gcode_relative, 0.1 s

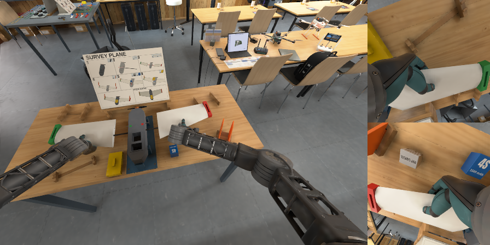R 693 -162 91, 92 -34 -21, -19 8 -98, 18, tips 15 29 124, 22 62 125, 4 63 125, -12 64 121. L 745 366 90, 94 20 -26, 26 5 97, 18, tips 16 -30 124, 21 -63 125, 3 -63 125, -12 -64 121. Base. Head -17 52. Camera 231 -22 726, 58 -18 -79, -29 -96 0

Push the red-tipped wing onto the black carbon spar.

T1 G91 G1 X0.5 Y5.0 Z0.0 A0.0 B0.0 C0.0 S3.1
T2 G91 G1 X0.1 Y-6.4 Z-0.1 A0.0 B0.0 C0.0 S3.2
